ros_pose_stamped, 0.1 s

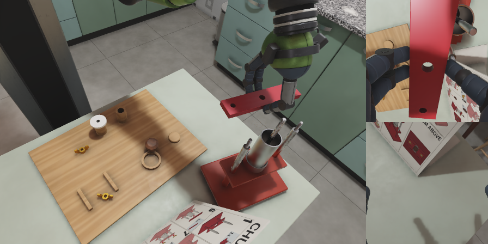R 567 -304 210, 51 38 -77, 78 -59 22, 126, tips 0 -75 146, 12 74 147, -12 74 147. L 594 302 336, -3 0 -100, 95 -30 -3, 33, tips 0 26 145, 12 -24 146, -12 -24 146. Base. Camera 726 -43 677, -42 42 -80, 63 78 8
right_pose: {position: {x: 0.5675, y: -0.3038, z: 0.2097}, orientation: {x: -0.825, y: -0.452, z: -0.335, w: 0.050}}
right_gripper: {position: 0.1261}
right_thumb: {thumb_x: 0.0000, thumb_y: -0.0748, thumb_z: 0.1456}
right_index: {index_x: 0.0115, index_y: 0.0736, index_z: 0.1467}
right_middle: {middle_x: -0.0115, middle_y: 0.0736, middle_z: 0.1467}
left_pose: {position: {x: 0.5941, y: 0.3015, z: 0.3358}, orientation: {x: -0.805, y: -0.593, z: 0.011, w: 0.009}}
left_gripper: {position: 0.0329}
left_thumb: {thumb_x: 0.0000, thumb_y: 0.0260, thumb_z: 0.1448}
left_index: {index_x: 0.0115, index_y: -0.0242, index_z: 0.1463}
left_middle: {middle_x: -0.0115, middle_y: -0.0239, middle_z: 0.1465}
base: {forward: 0.0000, left: 0.0000, turn_left: 0.000}

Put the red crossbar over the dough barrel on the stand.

right_pose: {position: {x: 0.5677, y: -0.3038, z: 0.2096}, orientation: {x: -0.826, y: -0.451, z: -0.335, w: 0.051}}
left_pose: {position: {x: 0.6273, y: 0.3134, z: 0.3355}, orientation: {x: -0.805, y: -0.593, z: 0.011, w: 0.009}}
left_gripper: {position: 0.0181}
left_thumb: {thumb_x: 0.0000, thumb_y: 0.0137, thumb_z: 0.1412}
left_index: {index_x: 0.0115, index_y: -0.0145, index_z: 0.1432}
left_middle: {middle_x: -0.0115, middle_y: -0.0136, middle_z: 0.1432}
base: {forward: 0.0001, left: -0.0002, turn_left: 0.000}
